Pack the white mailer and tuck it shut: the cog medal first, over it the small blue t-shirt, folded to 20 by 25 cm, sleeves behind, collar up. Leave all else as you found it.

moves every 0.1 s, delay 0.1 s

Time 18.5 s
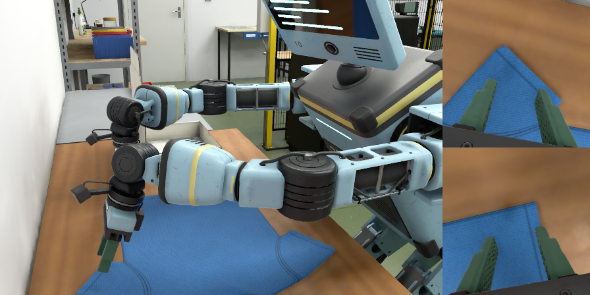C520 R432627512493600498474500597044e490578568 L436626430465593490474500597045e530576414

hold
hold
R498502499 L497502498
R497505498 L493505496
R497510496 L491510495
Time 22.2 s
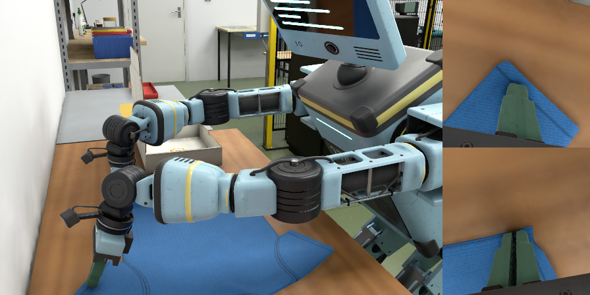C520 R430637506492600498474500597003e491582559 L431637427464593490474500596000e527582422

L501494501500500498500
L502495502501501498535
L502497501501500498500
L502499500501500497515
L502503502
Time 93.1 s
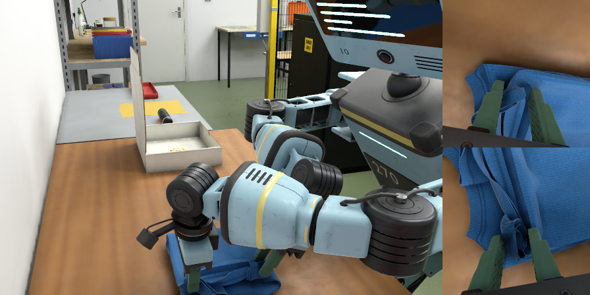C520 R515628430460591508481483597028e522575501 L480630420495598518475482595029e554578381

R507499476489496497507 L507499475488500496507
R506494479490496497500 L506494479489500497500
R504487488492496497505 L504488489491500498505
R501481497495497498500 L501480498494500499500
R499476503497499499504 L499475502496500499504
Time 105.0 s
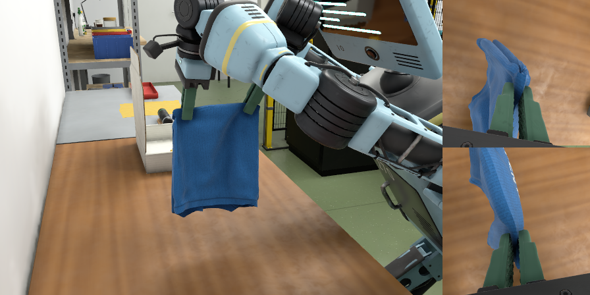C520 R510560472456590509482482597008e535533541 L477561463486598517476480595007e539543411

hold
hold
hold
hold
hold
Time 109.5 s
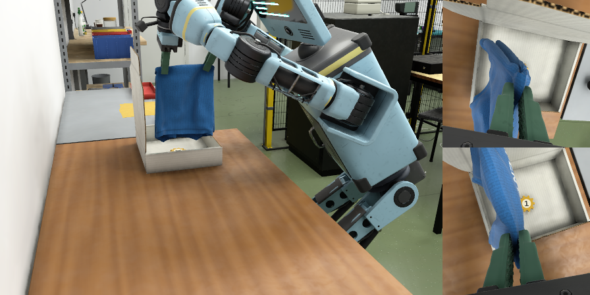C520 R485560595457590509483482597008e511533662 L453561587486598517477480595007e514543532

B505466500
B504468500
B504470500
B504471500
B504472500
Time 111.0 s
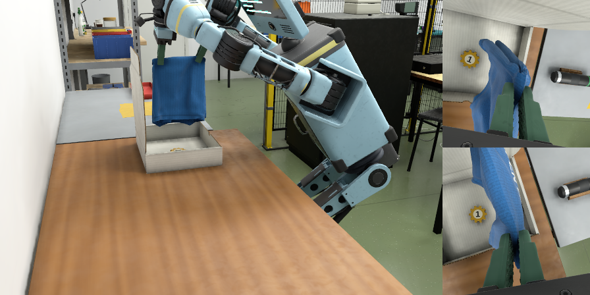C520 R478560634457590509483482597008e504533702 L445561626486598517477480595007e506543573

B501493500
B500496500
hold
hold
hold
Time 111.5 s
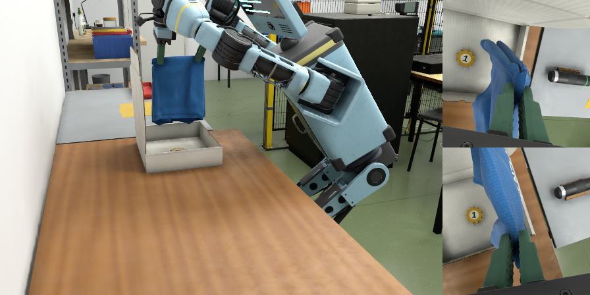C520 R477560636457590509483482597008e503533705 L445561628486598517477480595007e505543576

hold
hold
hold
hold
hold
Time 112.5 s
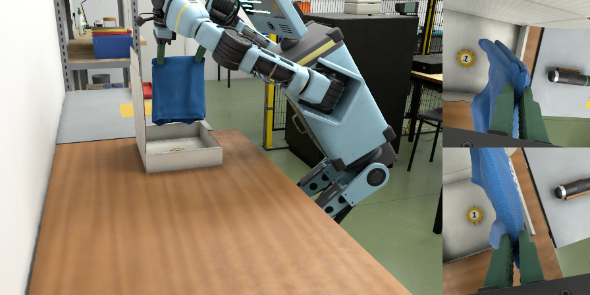C520 R477560637456589510483481597008e503533705 L445561628486597517477480595007e505543575

R490499525506503502500e505490514 L490499525507501502500
R487499532508503502500e507487518 L488499531509501503500
R487499535509503502500 L487499534510501503500
R487500534509504502500 L487500533510500503500
R487502534508504502500 L487502533508500503500
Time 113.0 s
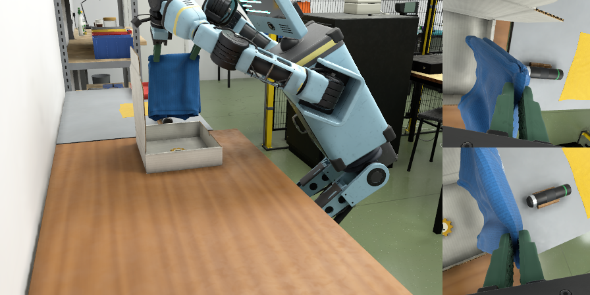C520 R471560652454586524489468594008e505530713 L439561643482593532479465591007e504544584

R488505533507503502500 L488504532507501503500
R489511529506503502500 L488510530507501502500
R489517522506503502500 L488517523507501502500
R491525512 L490525512505500502500
R493529503e497505503 L493530503
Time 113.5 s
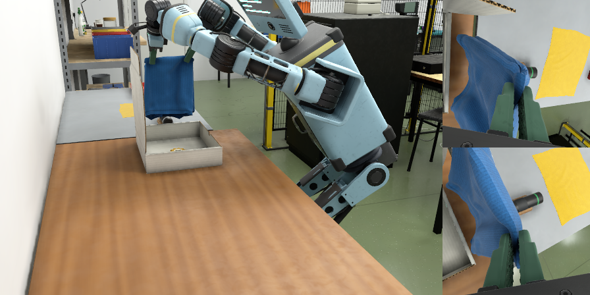C520 R465566667453580536496457590008e504532722 L433566658480588543482453586007e502548594

R495526500e501499501 L495526499
R497518500e500499499 L497518499
R499509499500500500500 L499509500
R500503499
hold
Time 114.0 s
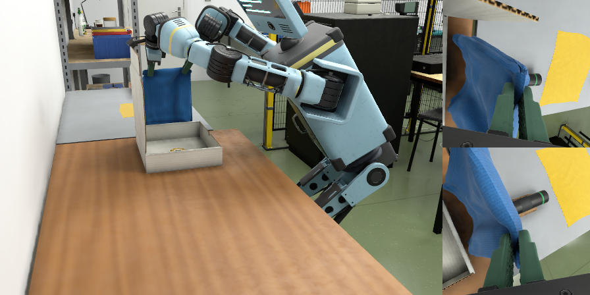C520 R463576667453580537496456590008e503533723 L431577658479587544482452586007e500555590

hold
hold
hold
hold
hold
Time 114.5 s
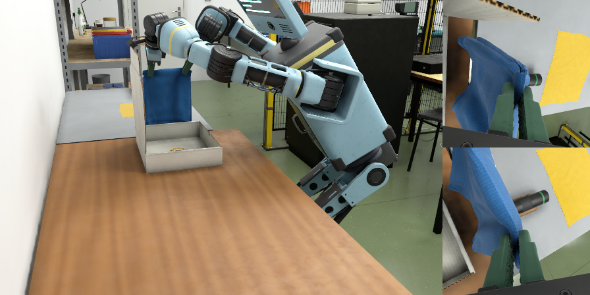C520 R463576667453580537496456590008e503533723 L431577658479587544482452586007e500555590

hold
hold
hold
hold
R500501500 L500501499
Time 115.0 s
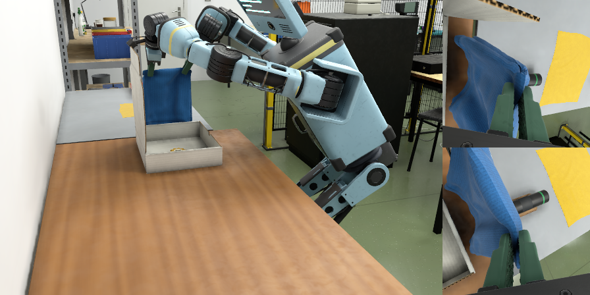C520 R463576667453580537496456590008e503533723 L431577658479587544482452586007e500555590

R501503496 L501504495
R503507490499499500500 L502507490499500499500
R504511483498499499500 L504511484498500499500
R505514480497499499500 L505514481497500499500
R505513482 L504513481497500499500
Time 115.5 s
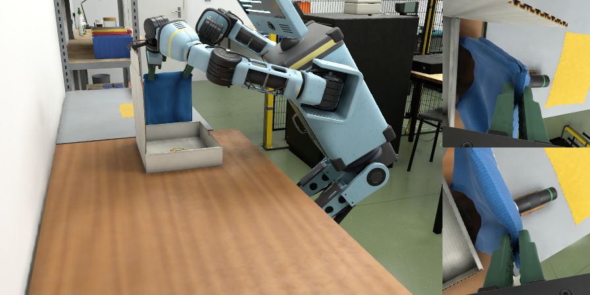C520 R464579662453581535495458591008e502535720 L432580653479588542481454587007e500557585

R504509487498499500500 L504510487
R502505494 L502505494
hold
hold
hold
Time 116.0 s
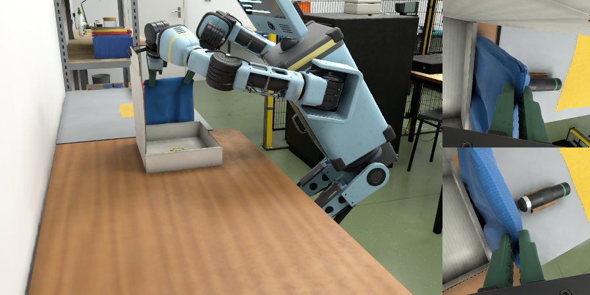C520 R466583657453582532494461592008e501537716 L433584648480590540481457588007e499559579

hold
hold
B500502500
B499507500
B497515500
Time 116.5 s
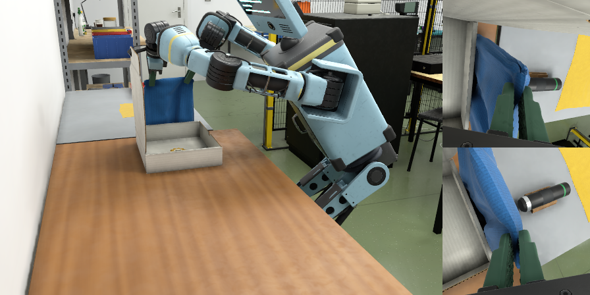C520 R466583657453582532494461592008e501537716 L433584648480590540481457588007e499559579

L501499498500500500500 B496522500
B495528500
B495531500
B495532500
B495531499
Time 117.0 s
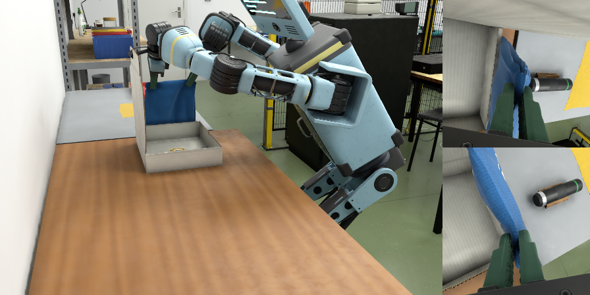C520 R469583643453582532494461592008e503537704 L437584635480590540481457588007e502559567

B495528499
B496523500
B497516500
B499508500
hold
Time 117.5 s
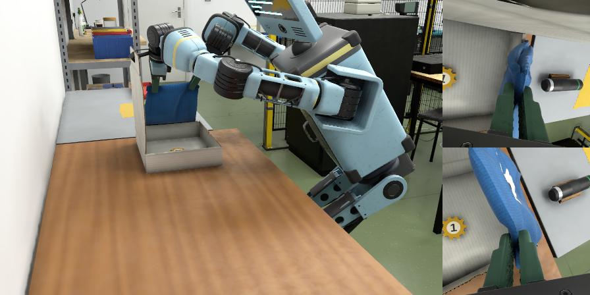C520 R472583631453582532494460592008e507537691 L439584622480590540481457588007e505559554

hold
hold
L500500499
hold
hold
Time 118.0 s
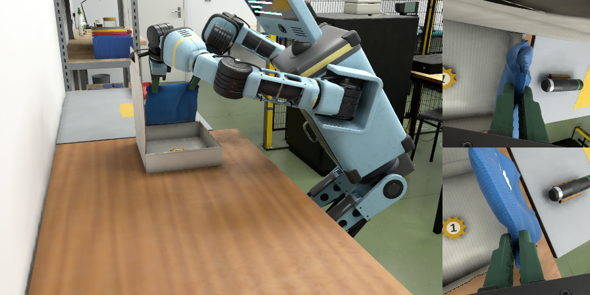C520 R472583631453582532494461592008e507537690 L439584622480590540481457588007e505559553

hold
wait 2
R501504497 L501504497
R502508494499500500500 L502508494499500500500
R502513490 L502514490
R503517488499499499500 L503517489499500499500
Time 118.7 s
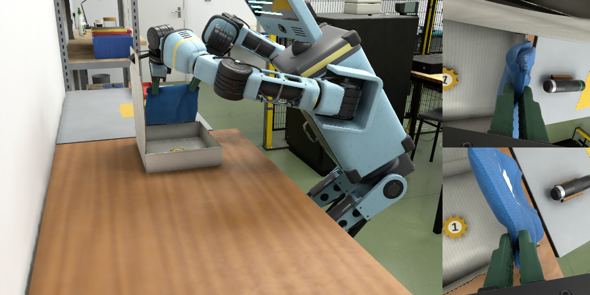C520 R472584630453582532494461592008e506537689 L439585621480590539481457588007e505560551

R504519487499499499500 L504519487499500499500
R504519487498499499500 L504518487498500499500
R504518487498499500500 L504518486
R503518487498499500500 L504518486498500500500
R503518486 L503518486
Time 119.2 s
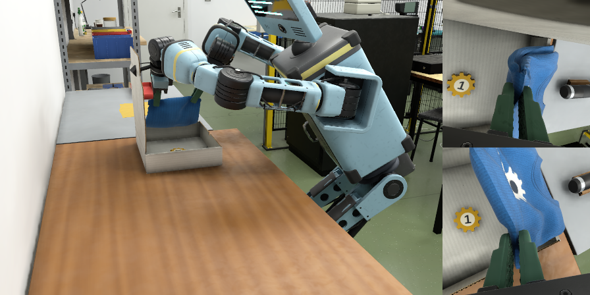C520 R474594623454584529492464593008e504542684 L441595614481591537480460590007e506565544

R504518487 L504518487499500499500
R504518487499499500500 L504518487
R504517486 L504518486
R504518486499500499500 L504518486499500500500
R504517486 L504517487
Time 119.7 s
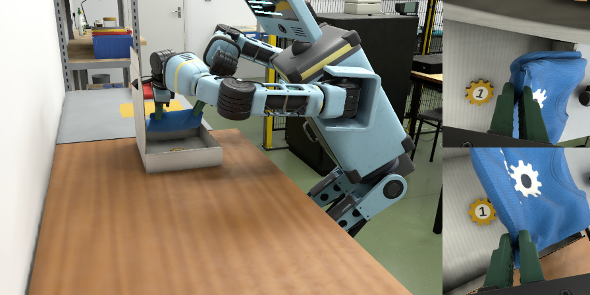C520 R475604616453584527491465593008e502547678 L443605607481592535480462590007e507571536

R503514489 L503514489
R502509492499499500500 L502509492
R502505496 L502505496
hold
L500500500
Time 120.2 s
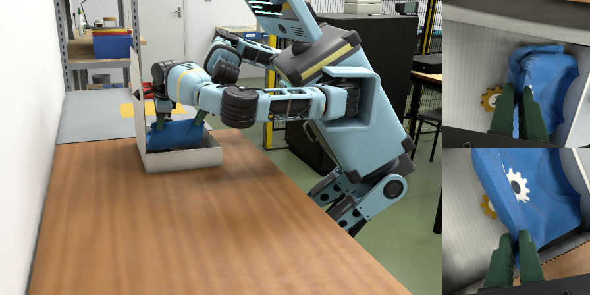C520 R477610610454585526490466594008e502551673 L444611602481592534480463591007e509574531

hold
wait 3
R501503497 L501503497499499500500
R502507494 L502506494
R503511490499499500500 L503511490498500499500
R503513487498499500500 L504514487498500499500
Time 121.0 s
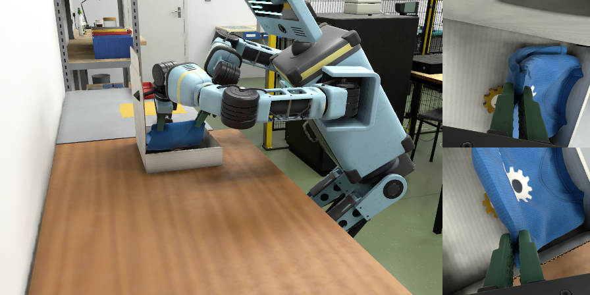C520 R477612609454585526490467594008e502552672 L445612601481593533479464591007e509575530

R504515485498499499500 L504515486498500499500
R505515485498499499500 L504515485498500499500
R505514486497499500500 L505515485498500499500
R504514486497499500500 L505514486498500499500
R504515486498499499500 L504514486497500499500
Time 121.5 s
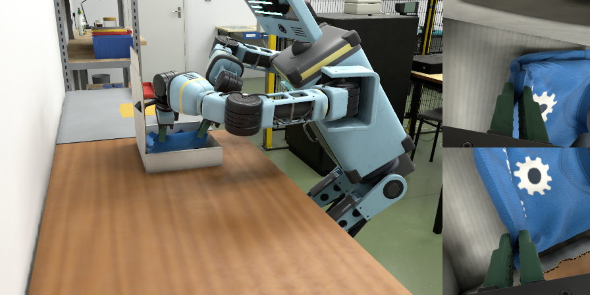C520 R479619602454586521488470595008e502557666 L447620593483594529479468592007e512578524

R505515486498499499500 L505515486
R505515485497499499500 L505515485498499499500
R505514485497499500500 L505514485497499499500
R503511489498499500500e500515493 L504511488e502502495
R503508492e499516496 L503509492498500500500e503500495
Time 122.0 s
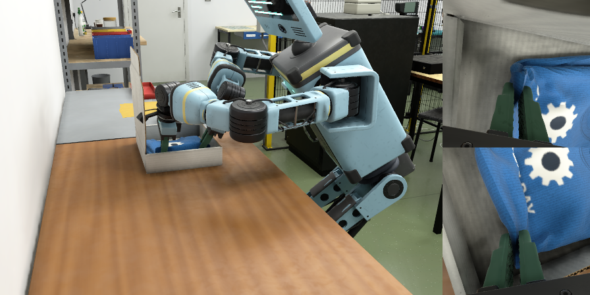C520 R482627594455588517487475596008e502562660 L449628585484596525478472593007e514581520

R501504496
hold
R500501500
hold
hold
hold
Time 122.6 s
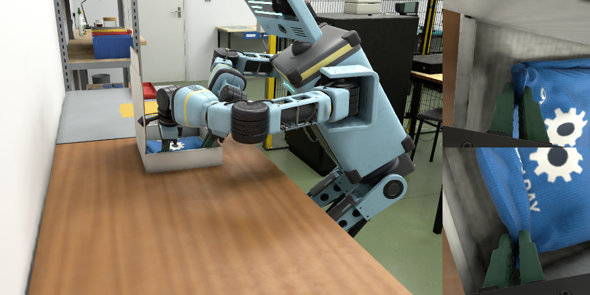C520 R482629592455588516486475596008e502566659 L450630583484596523478474594007e515581518

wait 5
R500500500499499500497 L500500499499500499500
R500500500498499499508 L500500499498500499509
R500500500496499499500 L500500499496500499500
R501499499495498498510 L500499499494499499514
R501498497493496498500 L500498498493499498500
R501497497492496498500 L501497497491499497500
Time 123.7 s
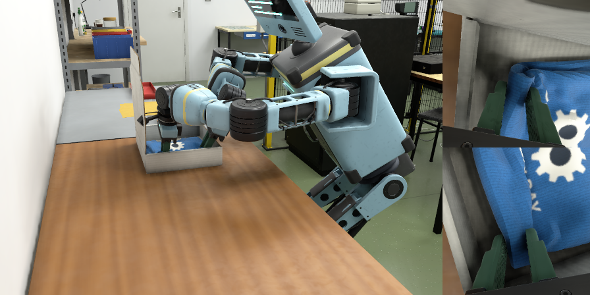C520 R482629592456589510483481597025e501567662 L450630583485597518477479595025e514579520

R502492495491496497500 L501492495490499497500
R502486494491496497500 L501485495490499498500
R501481495493497498500 L502481495492499498500
R501480497495498499503 L502480496494500499503
R502480498497499499500 L501480497497500499500
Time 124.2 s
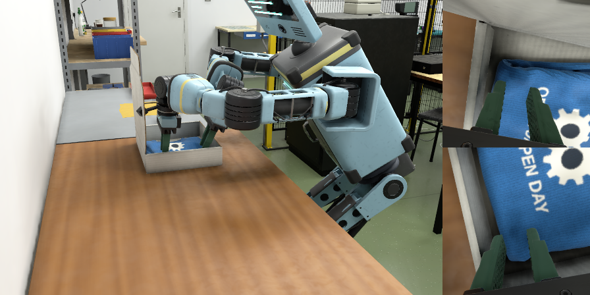C520 R483623589460591494476496597025e499566670 L451624581489599502474496597025e511574526

R502480499498499499500 L502481499498500499500
R501483499 L502484500
R501489500 L501488500499500500500
R501495500 L500494500
R500498500
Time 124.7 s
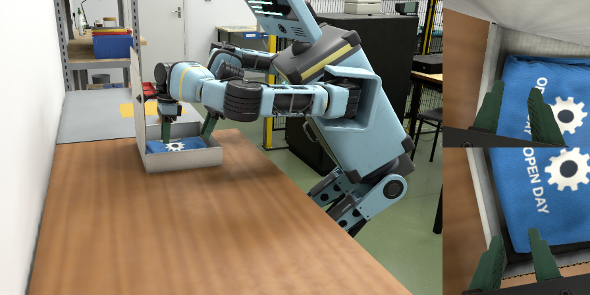C520 R484614589461591490475500597028e499562671 L452615580490600498475500597028e511569527

hold
L500500500
R500499501500499500505 L501499500500500500505
R500494505500500498500 L503493498
R501487511501500496508 L505486495500500500505
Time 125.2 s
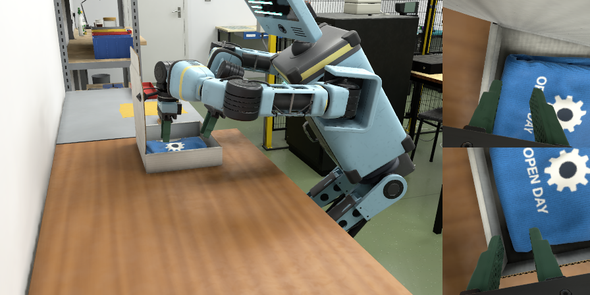C520 R484613589461592490474500597033e499561672 L452614580490600498475500597033e511568527

R501480518502500493500 L510479492
R500476524502500491500 L514475491
R499476528502500490500 L516474490
R499477530503500490500 L518476491499501499500
R498479532504500489500 L520478491499504499500
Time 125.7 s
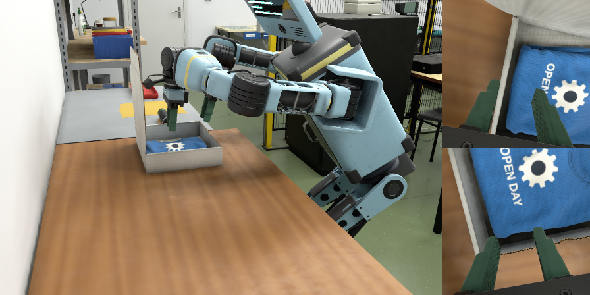C520 R484602601475596493474501597038e499557681 L458602575490599497475500597038e514564522

R498480533504501488500 L522479492499506499503
R497482534504500488500 L523482493500507499500
R497485533503500489500 L523485494500507500500
R497489528503500491500e503492518 L520489496499506500500e510492489
R498493520502500493500e504488512 L515492498499504499500
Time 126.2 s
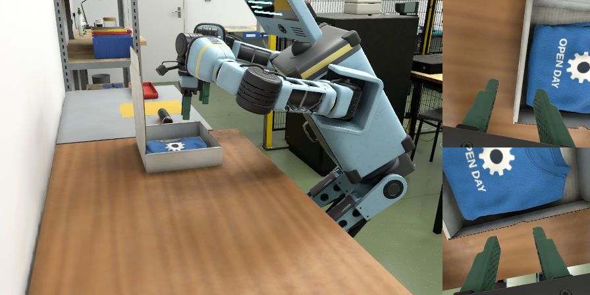C520 R483592619495600498474501597038e499555693 L470592571490599498486501599041e520559514

R498495511e503491507 L508496498500502499500
Re501497502 L502500499
R500500500501500500500
hold
R500501500500501500503
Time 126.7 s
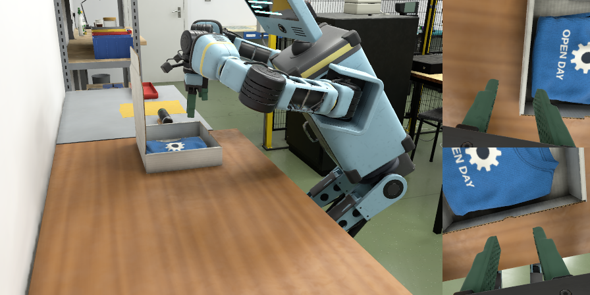C520 R483591623500600500474500597038e500552697 L473591571490599497489501599041e522558512

R501502501500504500500
R501504502500508500500
R502507503500513500500
R503510504500517500504
R503510504500519500500
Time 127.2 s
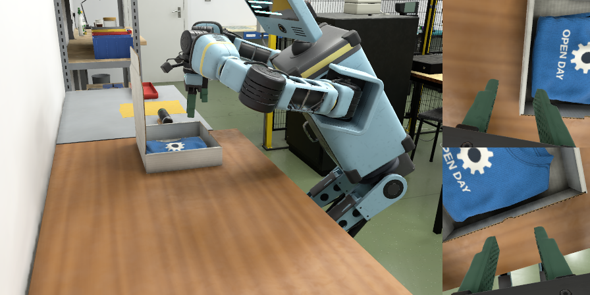C520 R483593624500600500489500599046e500552698 L473591571490599497489501599041e522558513

R503510504500519500500
R503510504500519500500
R503511504500519500504
R503511504500519500500e501500506
R503511504500519500500e501500506
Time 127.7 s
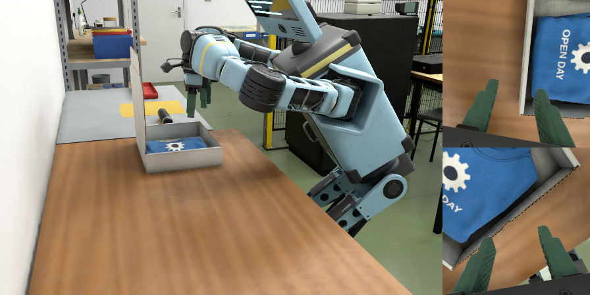C520 R485599626500600500524500597049e500554701 L473591571490599497489501599041e522558513

R503510504500519500500e501500506
R503511503500519500500
R503511503500519500500
R503511502500519500500
R502511502500518500500
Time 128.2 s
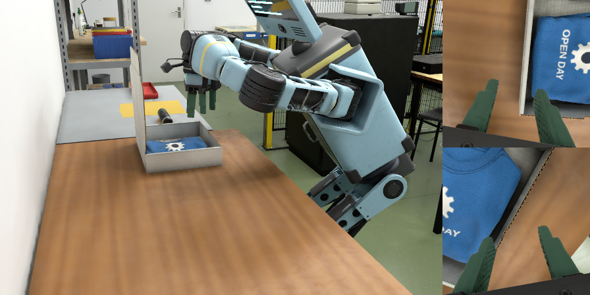C520 R487605627500600500557500582049e501554703 L473591571490599497489501599041e522558513

R502511503500518500500
R503511503500519500500
R503512502500519500500
R503512502500519500500
R503511502500519500500e501499504
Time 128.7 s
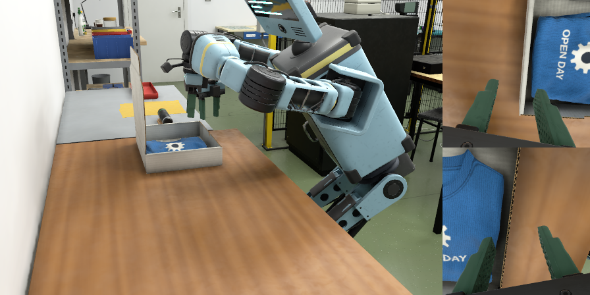C520 R488611629500600500582500557049e501556705 L473591571490599497489501599041e522558513

R502511502500519500500
R502511501500518500500
R502510501500514500500
R501507501500510500500
R501503500500506500500
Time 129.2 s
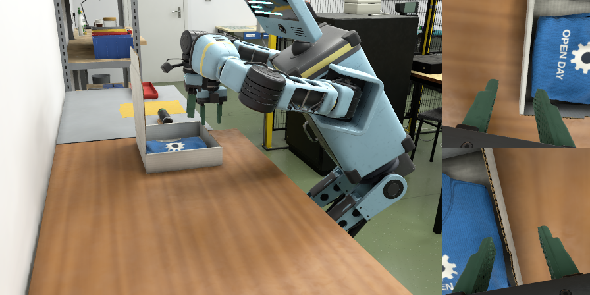C520 R489617629500600500596500529049e501557706 L473591571490599497489501599041e522558513

hold
R500500500
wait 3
R501504500
R503509501
R503516501
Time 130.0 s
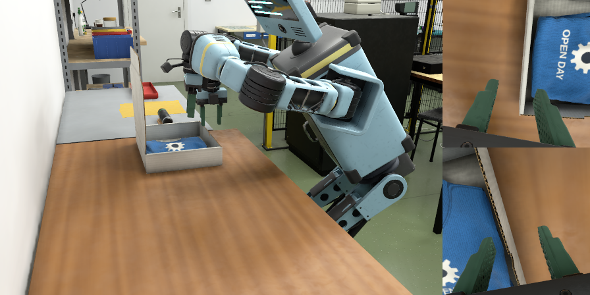C520 R489618629500600500597500526049e500558706 L473591571490599497489501599041e522558513

R502520501
R501522500
R500521500
R501521500
R500521500e498507499
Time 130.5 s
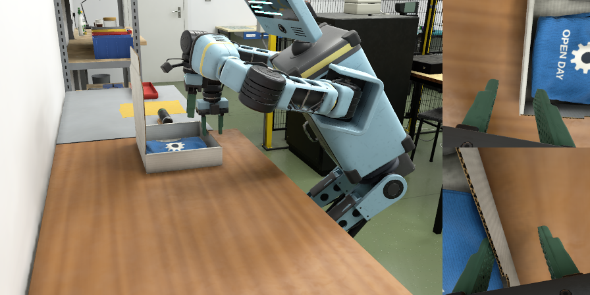C520 R490628630500600500597500526049e499563706 L473591571490599497489501599041e522558513

R500518500
R500512500
hold
R501502500
hold
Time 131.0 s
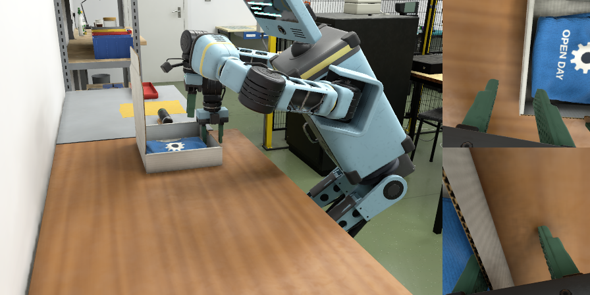C520 R490636630500600500597500526049e499566705 L473591571490599497489501599041e521558513

hold
R497500499
R495500499
R492500498
R490500497
